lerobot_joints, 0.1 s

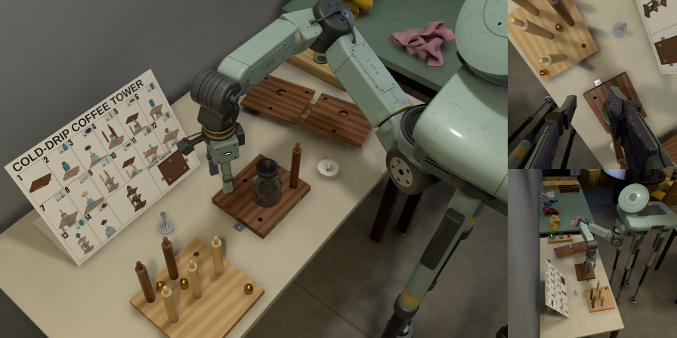R joints 19 113 -73 110 -62 97 35, 539 278 253, -1 0 -100, 87 -49 -1, 44. Torso joints 612. Base. Camera 41 770 1156, 40 -48 -78, -76 -65 0
{"j1.pos": 19.5, "j2.pos": 112.6, "j3.pos": -72.8, "j4.pos": 110.1, "j5.pos": -61.9, "j6.pos": 97.2, "j7.pos": 35.4, "grip.pos": 37, "t1.pos": 612.0, "forward.pos": 0.0, "left.pos": 0.0, "turn_left.pos": 0.0}

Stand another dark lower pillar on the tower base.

{"j1.pos": 9.8, "j2.pos": 112.6, "j3.pos": -78.4, "j4.pos": 102.7, "j5.pos": -65.0, "j6.pos": 95.2, "j7.pos": 35.9, "grip.pos": 37, "t1.pos": 611.0, "forward.pos": 0.0, "left.pos": 0.0, "turn_left.pos": 0.0}
